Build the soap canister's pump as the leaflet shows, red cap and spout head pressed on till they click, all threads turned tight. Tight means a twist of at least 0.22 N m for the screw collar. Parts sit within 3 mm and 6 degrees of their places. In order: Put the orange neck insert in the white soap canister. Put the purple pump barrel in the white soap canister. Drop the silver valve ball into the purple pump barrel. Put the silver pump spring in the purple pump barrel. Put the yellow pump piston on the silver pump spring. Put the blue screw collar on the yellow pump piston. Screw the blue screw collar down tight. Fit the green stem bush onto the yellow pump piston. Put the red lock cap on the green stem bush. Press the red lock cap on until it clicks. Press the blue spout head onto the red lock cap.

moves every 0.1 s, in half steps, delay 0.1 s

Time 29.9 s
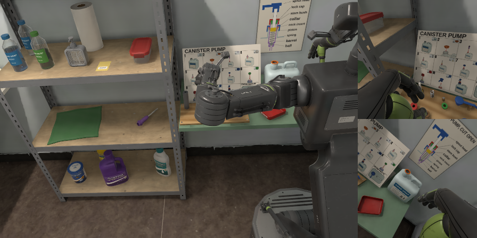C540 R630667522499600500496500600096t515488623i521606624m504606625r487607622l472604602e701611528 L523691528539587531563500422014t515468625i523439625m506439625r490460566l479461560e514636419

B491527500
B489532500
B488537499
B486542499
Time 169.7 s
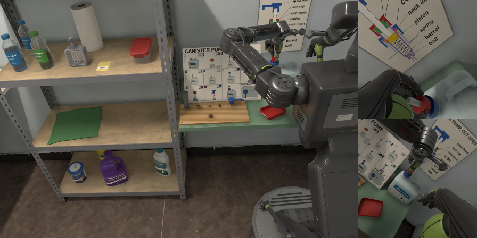C540 R629667524500600500495500600096t515488623i521606624m504606625r487607622l472604602e700610531 L610700596501600499497499400024t515474624i524434625m506434625r490459563l478461557e544640532

L500520498m500515494r500500497l501499498
L500524498l500500498
L500498500r500500497l500500498
hold
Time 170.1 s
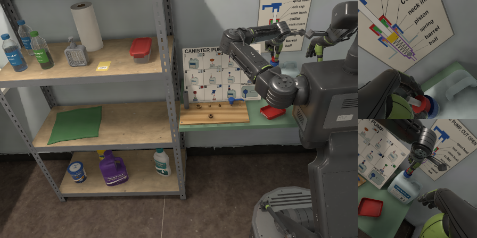C540 R629667524500600500495500600096t515488623i521606624m504606625r487607622l472604602e700610531 L610700596501600499497499400024t515473624i525434625m505434625r490459560l479460555e544641532

L502502500r500499497l500499498
hold
hold
Lt503467487r500499498l500499498
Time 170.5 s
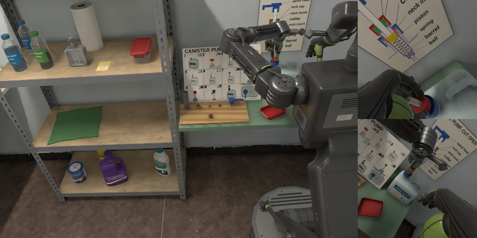C540 R629667525500600500495500600096t515488623i521606624m504606625r487607622l472604602e700610531 L610700596501600498497498400024t515474624i525435625m506435625r490459557l478459552e544641532

L502498498
L502492498
L502488498
hold
hold
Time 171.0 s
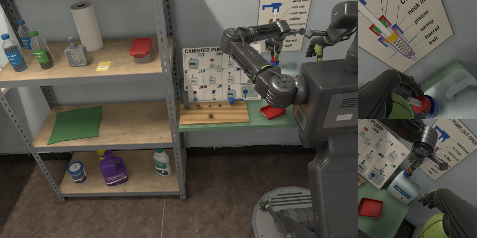C540 R629667525500600500495500600096t515488623i521606624m504606625r487607622l472604602e700610531 L610699596501600498497498400024t515474624i525434625m506435625r490458556l478459551e544641532

L502492498t503473491i498513496m500512495r499499500
L502494498t501490498i499505499m500505499r500499500
L502496498t500501500i500499500m500499500r500501500
Lt500503500i500497500m500497500r500501500
Lt500504500i500495500m500495500
Lt500508500i500491500m500491500r500502502l500501501
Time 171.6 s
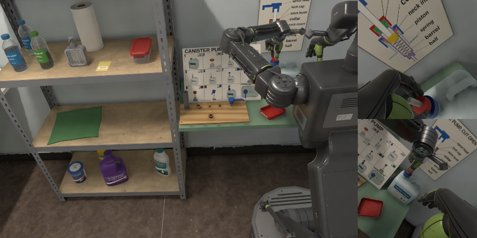C540 R629667525500600500495500600096t515488623i521606624m504606625r487607622l472604602e700610531 L610699597501600498497498400029t515476624i525432626m506433626r490458556l478459551e544641532

Lt500506500i499493500m500493500r500501506l500502505
Lt500503500i499496500r500501505l500501504
L500494498t500504500i499496500m500496500l500500505
L500470498t500507500i500493500m500493500r500499504l501501504
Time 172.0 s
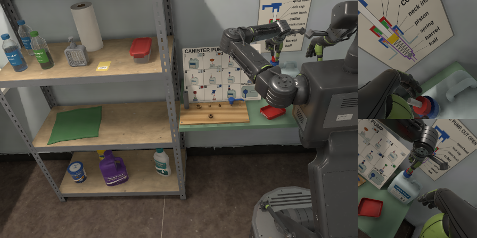C540 R629667525500600500495500600096t515488623i521606624m504606625r487607622l472604602e700610531 L611699597501600498497498400043t515482624i524424626m506424625r490460561l478460555e544641532

L499444496l501501504
L487434490r500499503
L473438482500498502500r500500502e479468479
L448466470e455480467
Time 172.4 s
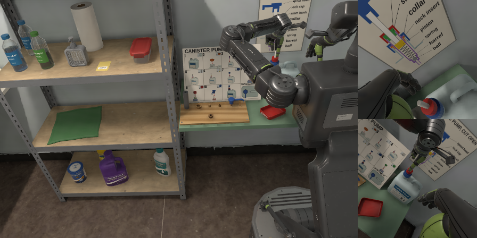C540 R629667525500600500495500600096t515488623i521606624m504606625r487607622l472604602e700610531 L609690596501600498497498400056t515489624i524418626m506418626r490459564l479461559e543637530

L424500458500498500500r500501501e432502457
L414528452500498500500e421518449
L414540452500496500500e425526448
L418550453e431534447
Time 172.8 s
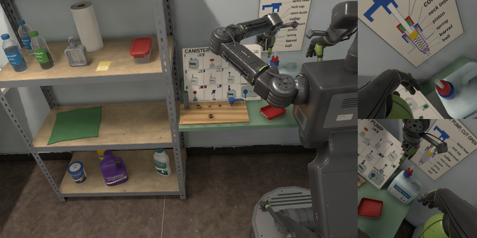C540 R629667525500600500495500600096t515488623i521606624m504606625r487607622l472604602e700610531 L595688588500600499499499400057t515489624i524418626m506418625r490460566l479461559e530636521

L422554455500498502500e436534443
L426556456500496502500e444532443
L426560458
L428562458500496500500
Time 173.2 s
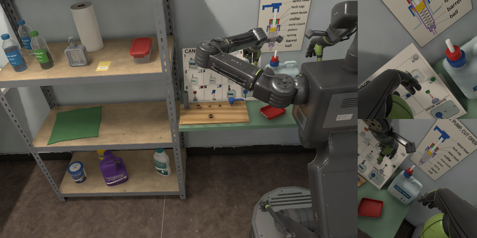C540 R629667525500600500495500600096t515488623i521606624m504606625r487607622l472604602e700610531 L577700579500600499502499400057t515489624i524418626m506418625r490460566l479461559e516643509

L430566459502496500500
L433570461
L437572464500498502500
L444570467500496502500
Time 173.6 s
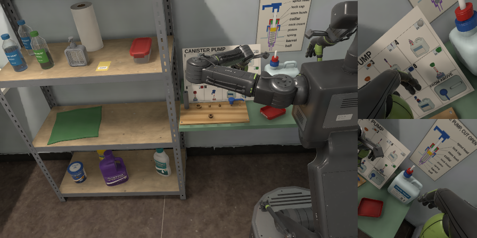C540 R629667525500600500495500600096t515488623i521606624m504606625r487607622l472604602e701610531 L562715570500600500504500400057t515489624i524418626m506418625r490460566l479461559e506651495

L456566473
L471556481e495512477
L483542489
L495522495
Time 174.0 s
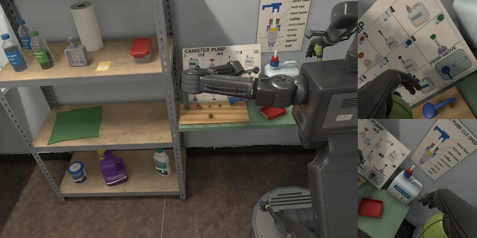C540 R629667525500600500495500600096t515488623i521606624m504606625r487607622l472604602e701610531 L552729564500600499505499400057t515489624i524418626m506418625r490460566l479461559e503657487

hold
hold
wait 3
L502496500
hold
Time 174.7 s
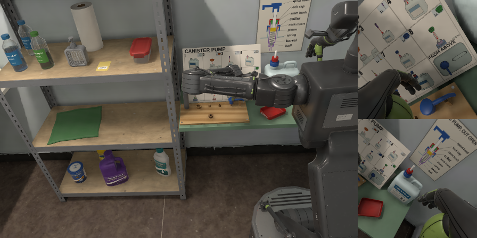C540 R629667525500600500495500600096t515488623i521606624m504606625r487607622l472604602e701610531 L551732564500600499506500400057t515489624i524418626m506418625r490460566l479461559e503657487

hold
hold
L505514497t500488500i500512500m500512500
L505532497
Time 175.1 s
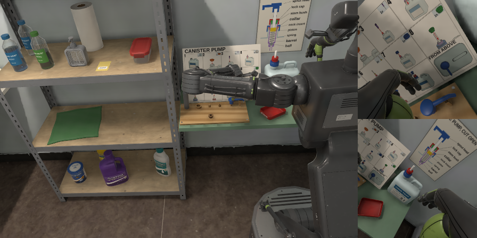C540 R629667525500600500495500600096t515488623i521606624m504606625r487607622l472604602e701610531 L551733564500600500506500400056t515489624i524418626m506418626r490460566l479461559e503657487

L503532496502498500500t500488500i500512500m500512500
L501522496t500490500i500506500m500507500
Lt500491500i500506500m500506500
Lt500501500i500506500m500506500
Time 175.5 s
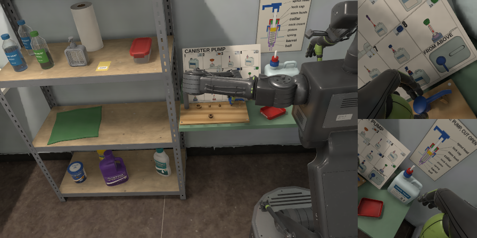C540 R629667525500600500495500600096t515488623i521606624m504606625r487607622l472604602e701610531 L551739564500600500506500400028t515475625i524432626m506432626r490460566l479461559e503659488

Lt501496498i499504499m500504498r500500499
L502498500t501487496i499506498m500507497r500500497l500500498
L502498498t502479494i499508497m500508496l501500497
Lt502481495r500500497
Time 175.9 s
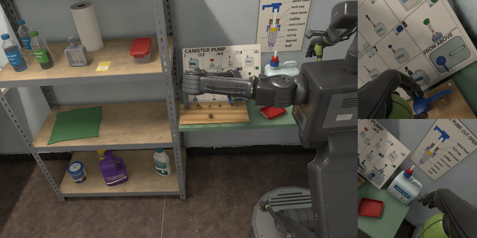C540 R629667525500600500495500600096t515488623i521606624m504606625r487607622l472604602e701610531 L551739564500600500506500400026t515475624i524434625m506434625r490460564l479461558e503660489

Lt501480495i499509498m500510497r500500497l501499497
Lr500500497
L502492498r500500497l500500498
L502472498i498510497m500511496r500500497l500500498
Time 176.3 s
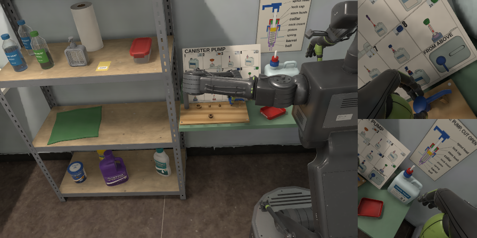C540 R629667525500600500495500600096t515488623i521606624m504606625r487607622l472604602e701610531 L551739564500600500506500400025t515474624i524434626m506433626r491460561l479460555e503660488

L506448501
L519430509498502498500r499499498l500499498
L535420520497504495500e507472517
L550418528495504493500e513466534
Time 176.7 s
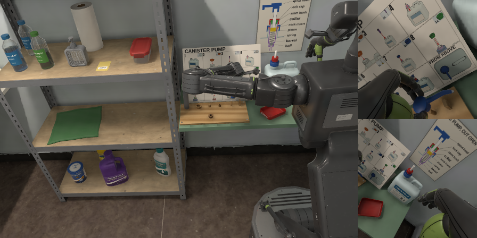C540 R629667525500600500495500600096t515488623i521606624m504606625r487607622l472604602e701610531 L553727565501600500506500400025t515474624i524434625m506433626r490460558l479460553e503657487

L558420533495502493500t502481494r500499499l500499499e518466543
L561422536495502493500e525466550
L563424534493504491500e532464554
L565426536493504491500r500499499
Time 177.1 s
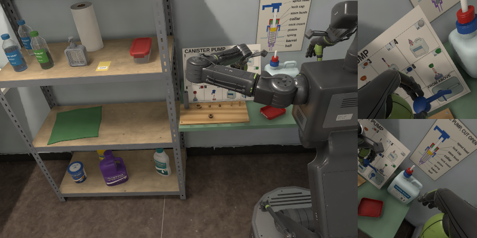C540 R629667525500600500495500600096t515488623i521606624m504606625r487607622l472604602e701610531 L566711573506600496503496400025t515474624i524434625m506433626r490459557l478459552e507650496

L567428537495504491500
L569430539495504491500
L569432539495504491500
L571434539495502491500
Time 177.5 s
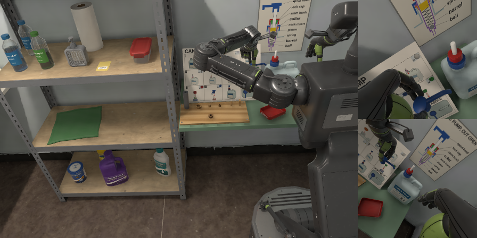C540 R629667525500600500495500600096t515488623i521606624m504606625r487607622l472604602e701610531 L580696581513599491500491400025t515474624i524434625m506433626r490458556l478459551e515643508

L572436542495502493500
L572438542495502493500
L574442542497502493500e564472546
L571454539497502493500e564476542
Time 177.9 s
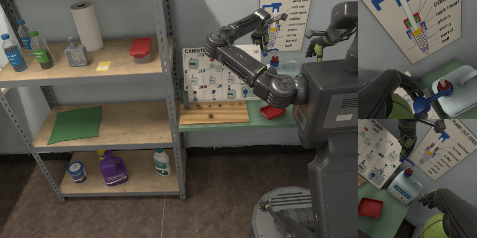C540 R629667525500600500495500600096t515488623i521606624m504606625r487607622l472604602e700610531 L596683590518597487498487401025t515474624i524434625m506433626r490458556l478459551e527637519

L565468534497502493500e561484538
L547494525499502496500e544500529
L528510514
L513510506500500498500
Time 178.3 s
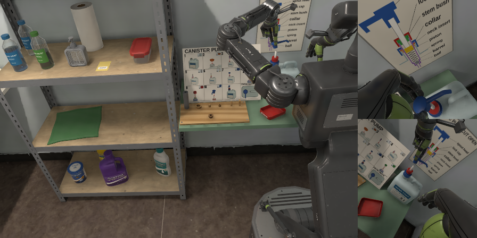C540 R629667525500600500495500600096t515488623i521606624m504606625r487607622l472604602e700610531 L608679597521596484495485401025t515474624i524434625m506433626r490458556l478459551e539633527

L504502501
hold
hold
hold
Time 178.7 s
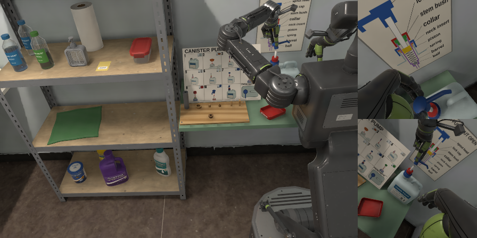C540 R629667525500600500495500600096t515488623i521606624m504606625r487607622l472604602e700610531 L609680598522596484495485401025t515474624i524434625m506433626r490458556l478459551e541634528

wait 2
L499498496
hold
L500498498
hold
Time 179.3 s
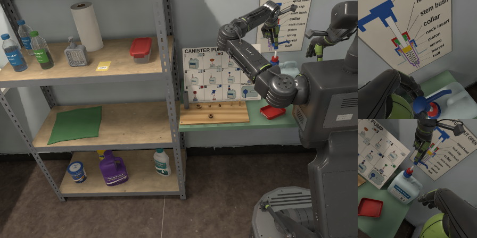C540 R629667525500600500495500600096t515488623i521606624m504606625r487607622l472604602e700610531 L608680598522596484495485401025t515474624i524434625m506433626r490458556l478459551e540635528

hold
L502500498500500502500
L502502498501500506500
L502504498503500507500
L502504498
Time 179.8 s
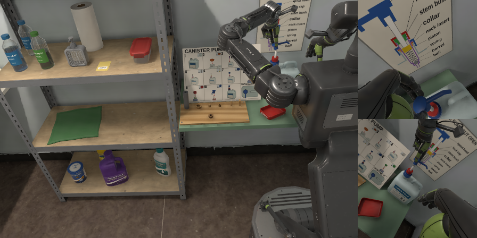C540 R629667525500600500495500600096t515488623i521606624m504606625r487607622l472604602e700610531 L608681598519597485496485401025t515474624i524434625m506433626r490458556l478459551e541634528

L502506498
L502508498
L503506496
L503504494
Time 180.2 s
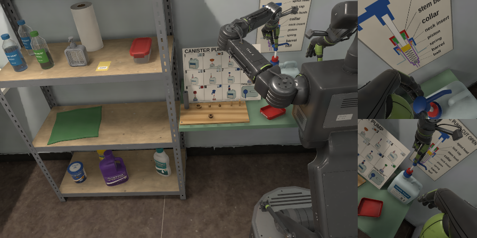C540 R629667525500600500495500600096t515488623i521606624m504606625r487607622l472604602e700610531 L609682598519597485496486401025t515474624i524434625m506433626r490458556l478459551e541635529

L505502495
L505502495
L507500493505500507500
L509500491513500518500
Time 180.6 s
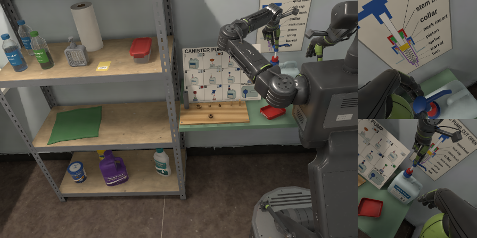C540 R629667525500600500495500600096t515488623i521606624m504606625r487607622l472604602e700610531 L609683597518597486496486401025t515474624i524434625m506433626r490458556l478459551e541635529

L513498492518500525500
L511500492520500527500
L509500493517500521500
L503500496508500511500
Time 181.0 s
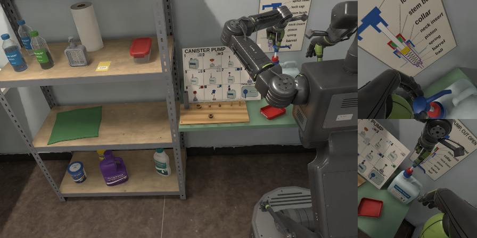C540 R629667525500600500495500600096t515488623i521606624m504606625r487607622l472604602e700610531 L611684596501600499497499400025t515474624i524435625m506433626r490458556l478459551e545631529

L500500498
hold
hold
Lt504472491i498513496m499515493r500499500
L501502496t504469488i498515495m499517492
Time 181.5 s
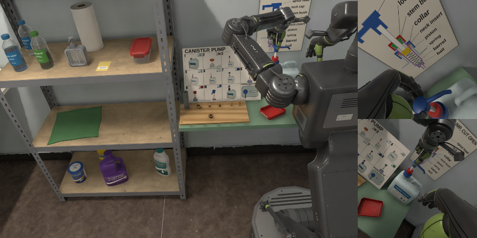C540 R629667525500600500495500600096t515488623i521606624m504606625r487607622l472604602e700610531 L611684596498600501497501400025t515474624i524435625m506433626r490458556l478459551e546630529

L500504498t504467488i497517495m499519492
L500508498m499518492
L500512498
L500514498
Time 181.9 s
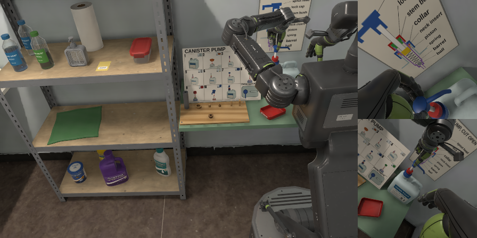C540 R629667525500600500495500600096t515488623i521606624m504606625r487607622l472604602e700610531 L611684596498600501497501400024t516474624i524435626m505435625r490457556l478459551e546630529

L500516498
L500518498
L498522498t503467487i498516494m501516493e502502502
L498526498
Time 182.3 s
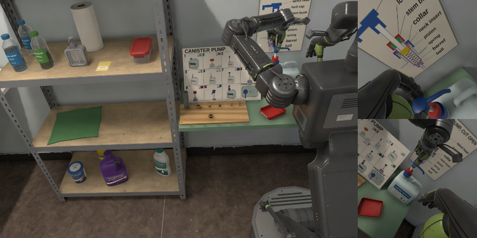C540 R629667525500600500495500600096t515488623i521606624m504606625r487607622l472604602e700610531 L611685596498600502497501400024t516474624i523435626m504435625r490457556l478459551e546631530

L499528496
L501526496
L499530496
L500500500500500500500
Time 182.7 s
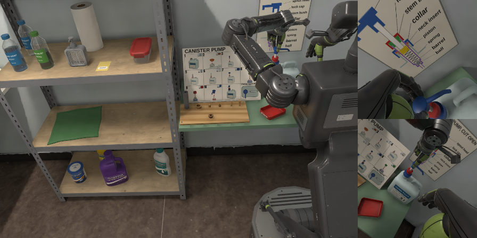C540 R629667524500600500495500600096t515488623i521606624m504606625r487607622l472604602e700610531 L611687597498600502497502400024t516474624i524435625m506435624r490457556l478459551e546631530

L500498500498500502500
L500502500
hold
hold
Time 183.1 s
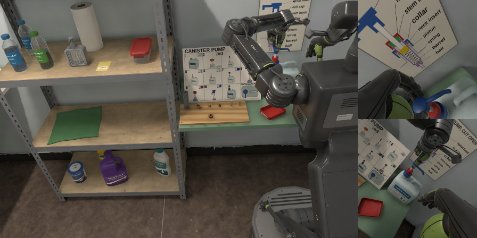C540 R629667525500600500495500600096t515488623i521606624m504606625r487607622l472604602e700610531 L611686597498600501497501400024t516474624i524436625m506435625r490457556l478459551e546631530

hold
L500498498
hold
hold
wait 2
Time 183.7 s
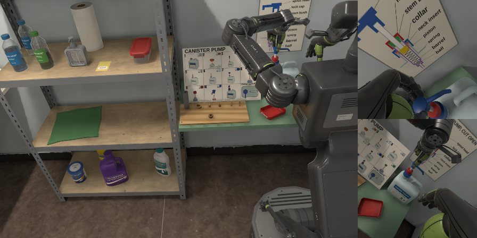C540 R629667525500600500495500600096t515488623i521606624m504606625r487607622l472604602e700610531 L611686597498600501497501400024t516474624i524435625m506435625r490457556l478459551e546630530

hold
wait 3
L500500498498540500500t503469489m500516494
L501502496496580499500t502474491i498513496m500513495
L496502497498590500500t502476493i498512497m500512496
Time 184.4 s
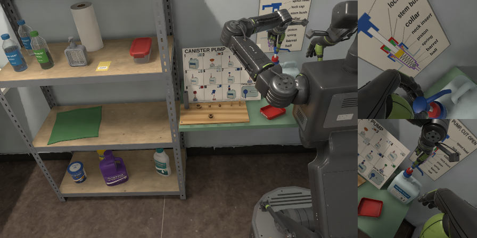C540 R629667525500600500495500600096t515488623i521606624m504606625r487607622l472604602e700610531 L611686596498600500478500403024t516474624i524435625m506435625r490457556l478459551e544632529

L498500498498588500500t501478493i498511497m499511496
L500500498498586500500t501479494i498510497
L502500498498584500500t501480494e507568517
L500500500498586498500t501481495i499510497m500510496
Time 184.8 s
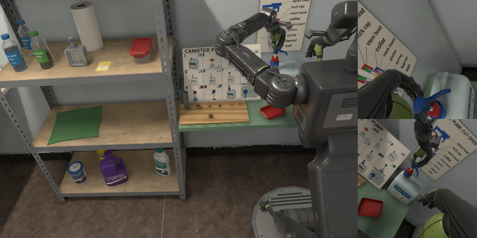C540 R629667525500600500495500600096t515488623i521606624m504606625r487607622l472604602e700610531 L611686596498600500424498436025t516475624i524435626m506434625r490457556l478459551e538641529

L498500500498594498500
L500500498500590498500t501481495i499509497
L503500496500556498500
Lt501481495m500509497
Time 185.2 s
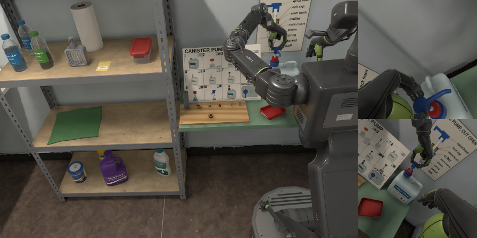C540 R629667525500600500495500600096t515488623i521606624m504606625r487607622l472604602e700610531 L611686596500600500400500493025t516475624i524435625m506435625r490457556l478459551e547652535

hold
hold
L500498498500500502500t500487497i499506499m500507498
Lt500496499i500502499m500502499
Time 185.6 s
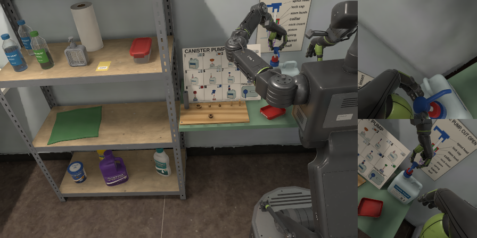C540 R629667525500600500495500600096t515488623i521606624m504606625r487607622l472604602e700610531 L611686596500600500400500497025t516475624i524435625m506435625r490457556l478459551e549652536

Lt500501500i500499500m500499500
Lt500503500i500497500m500497500
Lt500505500i500493500m500494500
Lt500512500i500485500m500486500r500502504l500501504
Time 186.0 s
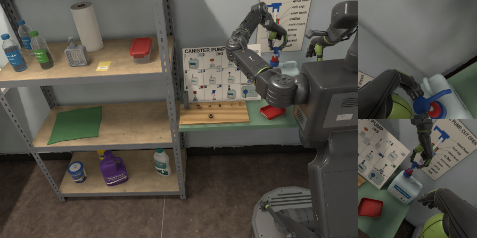C540 R629667525500600500495500600096t515488623i521606624m504606625r487607622l472604602e700610531 L611686596499600500400499497030t516478624i524433625m506432625r490457556l478459551e550652536

Lt499509500i499488500m500488500r500501503l500501503
L502496498t499505500i499493500m500493500r500502507l500502506
hold
L501494496t500499500r500501505l501501504
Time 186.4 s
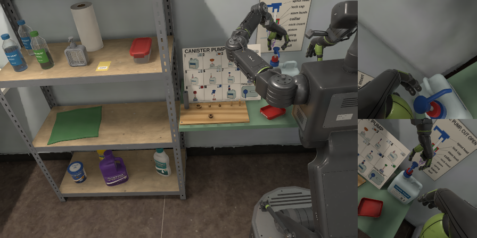C540 R629667525500600500495500600096t515488623i521606624m504606625r487607622l472604602e700610531 L611686596499600500400499497051t515487624i524420625m506420625r490459562l478460556e550652536

L501480496
L501462496500498500500r500500502
L502442484500488500500l500500501
L501432470500478500500
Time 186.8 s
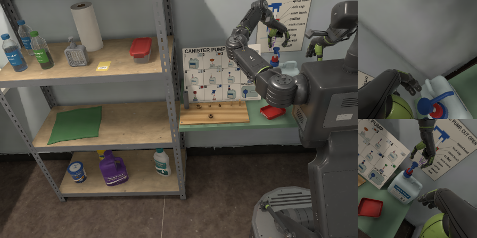C540 R629667525500600500495500600096t515488623i521606624m504606625r487607622l472604602e700610531 L611681596499600500400499495051t515486624i524420625m506420625r490460565l479461559e550650536

L499432457500470500500
L499444453500464500500
L499460455500466500500
L500476464500472500500
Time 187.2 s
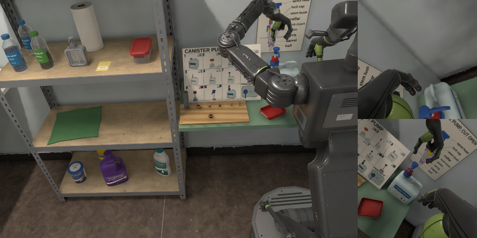C540 R629667525500600500495500600096t515488623i521606624m504606625r487607622l472604602e700610531 L610668587499600500404499472050t515486624i524420625m506420625r490460566l478461560e541644531

L501488480500484500500
hold
L502498498
hold
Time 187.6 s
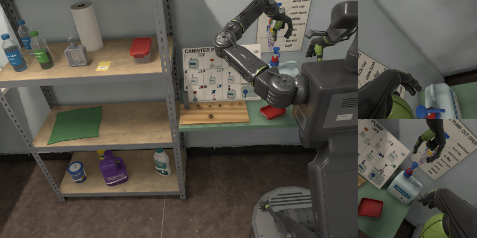C540 R629667525500600500495500600096t515488623i521606624m504606625r487607622l472604602e700610531 L610666584499600500407499463050t515486624i524420625m506420625r490460566l478461560e537642528

hold
hold
hold
hold
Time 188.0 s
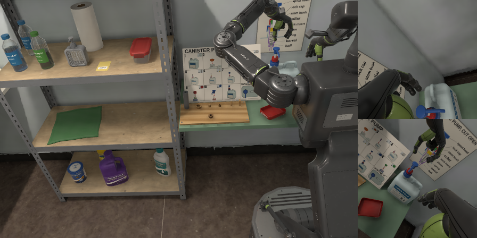C540 R629667525500600500495500600096t515488623i521606624m504606625r487607622l472604602e700610531 L610666584499600500407499463050t515486624i524420625m506420625r490460566l478461560e537642528

hold
hold
hold
hold
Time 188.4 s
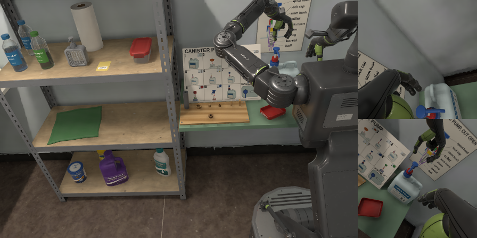C540 R629667525500600500495500600096t515488623i521606624m504606625r487607622l472604602e700610531 L610666584499600500407499463050t515486624i524420625m506420625r490460566l478461560e537642528

done
